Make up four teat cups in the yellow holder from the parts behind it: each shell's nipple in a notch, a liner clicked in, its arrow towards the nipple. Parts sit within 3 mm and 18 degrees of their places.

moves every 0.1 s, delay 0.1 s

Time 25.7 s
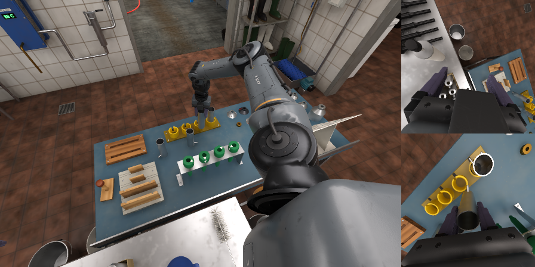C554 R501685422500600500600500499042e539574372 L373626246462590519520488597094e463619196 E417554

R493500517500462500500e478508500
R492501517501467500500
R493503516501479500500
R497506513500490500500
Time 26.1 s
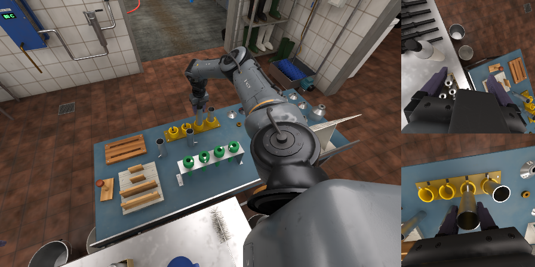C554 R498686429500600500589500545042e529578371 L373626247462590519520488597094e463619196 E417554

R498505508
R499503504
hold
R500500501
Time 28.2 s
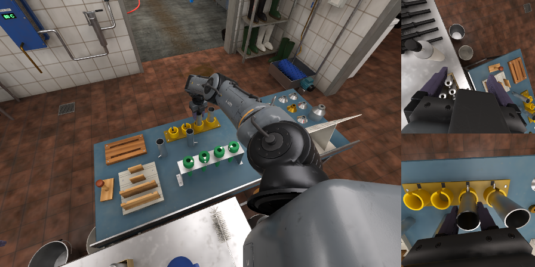C554 R498702431500600500588500548042e517594365 L373626246462590519520488597094e463619196 E417554

R500501500
hold
hold
hold
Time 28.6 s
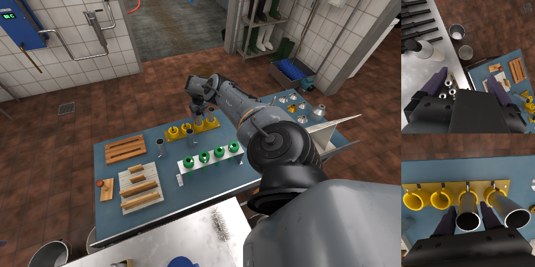C554 R498702431500600500588500548066e517595365 L373626246462590519520488597094e463619196 E417554

R499497500
R500490500
R500481500
R500466501
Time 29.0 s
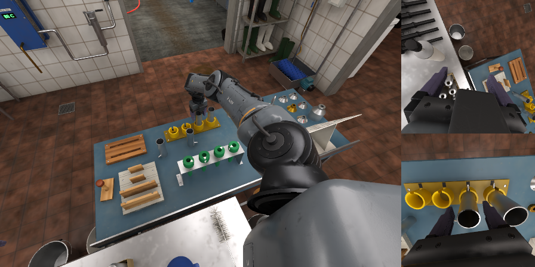C554 R498698431500600500588500548066e520589367 L373626246462590519520488597094e463619196 E417554

R500454501
R501447501
R501446499
R500449499
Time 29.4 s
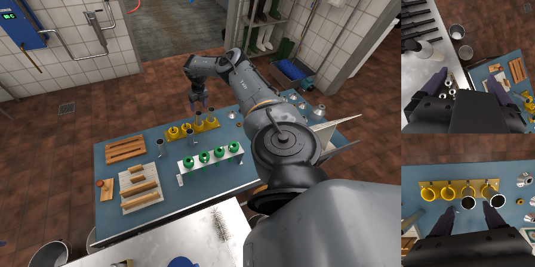C554 R498676432499600500588500548066e531575371 L373626246462590519520488597094e463619196 E417554

R500455499
R500467499
R500480500
R500491500
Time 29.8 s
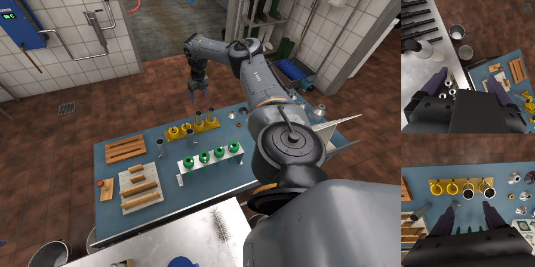C554 R498661431500600500588500548066e535570372 L373626246462590519520488597094e463619196 E417554

R499497500
hold
hold
B501501505
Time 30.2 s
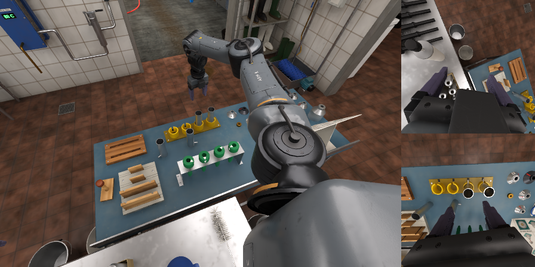C554 R498660431500600500588500548066e535570372 L373626246462590519520488597094e463619196 E417554

B504502519
B509504537
B512505550
B512506553
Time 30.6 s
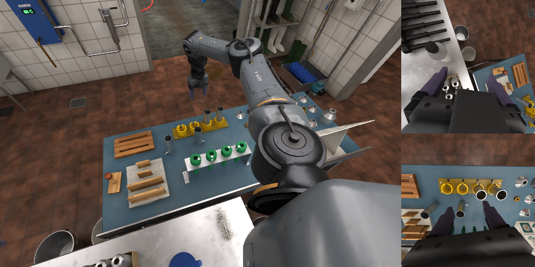C553 R487663431499600500585501552066e527572373 L371629240461590517515488598094e464622194 E417554

B510505546
B507503530
hold
hold
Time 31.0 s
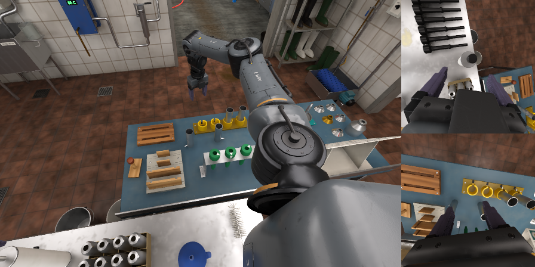C554 R496659433500600500588500548066e534569373 L372625248462590519520488597094e463618198 E417554

hold
hold
hold
hold
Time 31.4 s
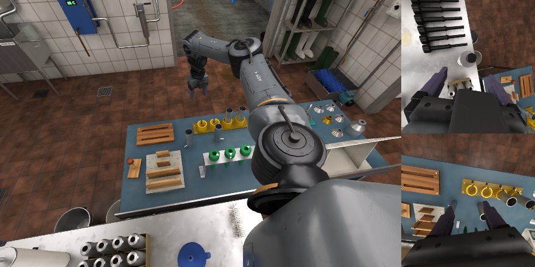C554 R498659433500600500588500548066e535569373 L373625248462590519520488597094e463618198 E417554

R506506495500504500500
R514513488500508500500
R525523480500510500500
R533530473500511500500
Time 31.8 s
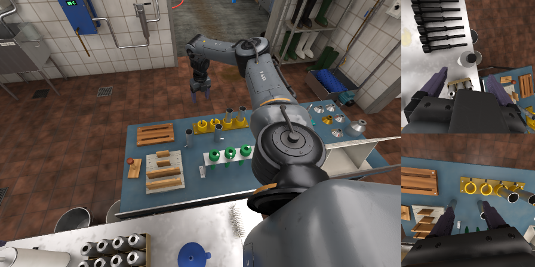C554 R504665428500600500592500539066e545568373 L373625248462590519520488597094e463618198 E417554

R537534469500512500500
R537535469500512501500
R535535470500511501500e531500494
R531532473499510500500
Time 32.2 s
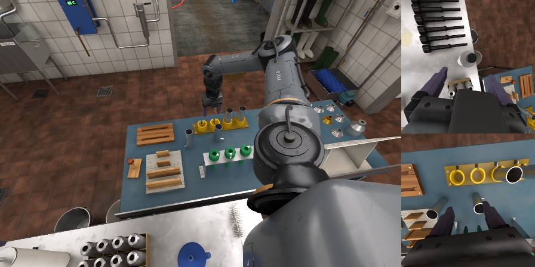C554 R520680415500600500598500522066e561567370 L373625248462590519520488597094e463618198 E417554

R521525481500506500500
R512517490500503500500
R506510496
R502505499
